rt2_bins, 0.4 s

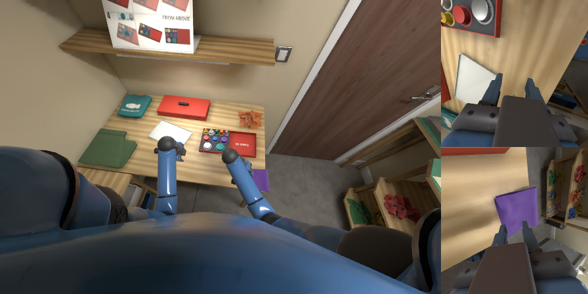R 401 -108 76, 0 -52 -86, 0 -86 52, 34. L 454 286 101, 26 0 -97, -97 0 -26, 51. Base. Camera 96 9 866, 50 7 -86, 14 -99 0

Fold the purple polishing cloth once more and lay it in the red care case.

0 128 108 144 178 128 128 142 128 128 128 128 128 128 117 128 128 128
